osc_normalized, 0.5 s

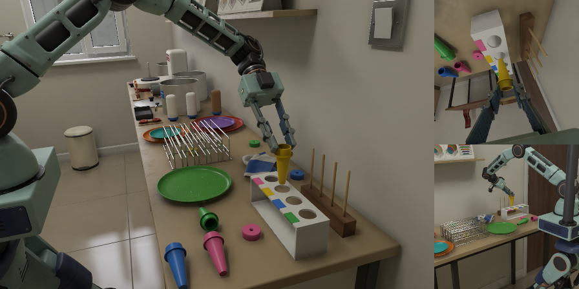R 614 -63 200, -1 -76 -65, 100 -1 0, 31. Base. Camera 284 -669 466, 26 89 -37, 95 -30 -5

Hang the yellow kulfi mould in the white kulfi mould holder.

[0.003, 0.000, -0.154, 0.000, 0.000, 0.000, 1.00, 0.000, 0.000, 0.000]
